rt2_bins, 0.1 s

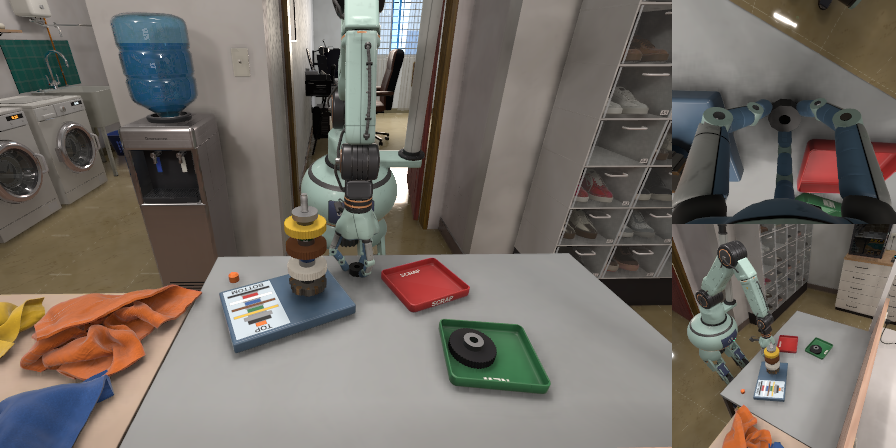R 373 -5 18, 0 0 -100, 7 100 0, 33, tips 0 -24 146, 20 13 146, -22 14 146. Base. Camera 1043 -61 480, -89 1 -46, 1 100 0

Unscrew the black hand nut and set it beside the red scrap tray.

0 128 128 130 128 128 128 182 128 126 128 130 129 128 126 129 128 128 128 128
